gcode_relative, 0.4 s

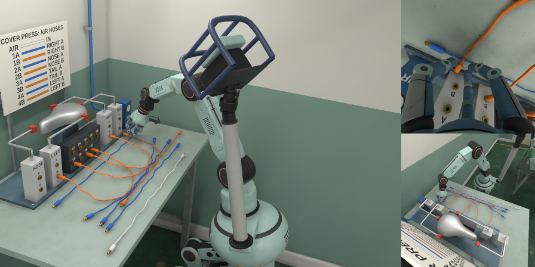R 561 -261 42, 39 -7 -92, 7 100 -4, 18, tips 0 -34 147, 7 4 147, -8 4 147. Base. Camera -205 1296 919, 23 -87 -44, -95 -30 10

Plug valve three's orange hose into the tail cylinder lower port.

G91 G1 X-2.0 Y-0.9 Z-25.4 A-0.4 B0.7 C-1.1 S17.2
